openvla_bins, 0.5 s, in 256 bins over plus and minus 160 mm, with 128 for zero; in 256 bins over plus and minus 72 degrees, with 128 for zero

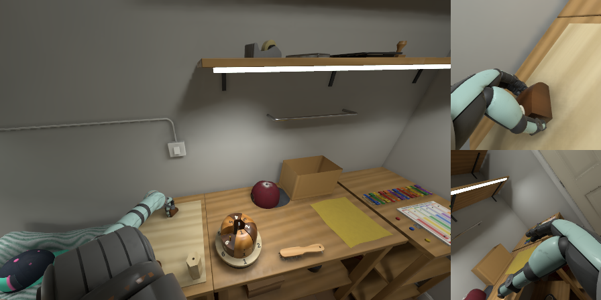R 426 435 160, -25 -45 86, 97 -18 18, 81, tips 13 -10 103, 18 89 104, 3 90 105. L -311 344 853, 1 90 44, 2 44 -90, 48, tips 13 -9 104, 18 -69 105, 4 -70 105. Base. Head 46 28. Camera 1539, -1 -88 -48

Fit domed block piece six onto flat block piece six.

128 128 128 128 128 128 255 128 128 128 128 128 128 128 128 128 131 117 119 127 134 131 106 128 127 127 127 129 128 128 130 128 128 128 128 128 128
